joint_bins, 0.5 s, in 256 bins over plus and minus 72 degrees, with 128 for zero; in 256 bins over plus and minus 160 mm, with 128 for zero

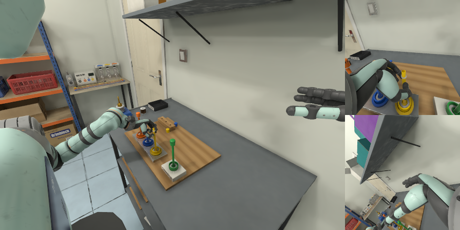R joints 39 69 2 121 -81 50 -117, 424 -161 452, -16 99 -5, 99 15 -6, 81, tips 13 -10 103, 18 89 104, 3 90 105. L joints 0 43 10 131 62 -77 89, 444 308 132, 37 -58 -73, -86 -50 -4, 5, tips 14 -24 90, 16 -49 92, 6 -35 61. Torso joints 275. Base. Camera 147 -207 548, 54 69 -48, 78 -63 -3

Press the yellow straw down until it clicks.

128 128 128 128 128 128 128 255 128 128 128 128 128 128 128 128 128 132 135 131 133 136 119 139 53 128 129 128 127 123 128 128 127 129 128 128 128 128
